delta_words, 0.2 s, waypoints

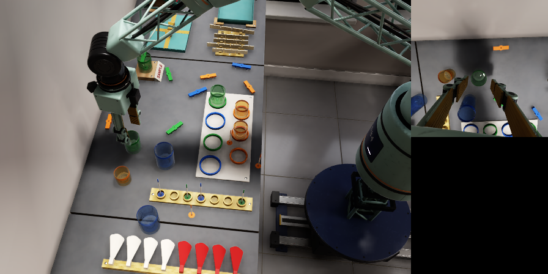R -244 1046 719, 2 100 1, 27 -1 96, 73. Base. Camera 1979, 0 84 55, 100 0 0

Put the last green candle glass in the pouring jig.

R left 4 down 4 near 1 tipleft 1 B500500500
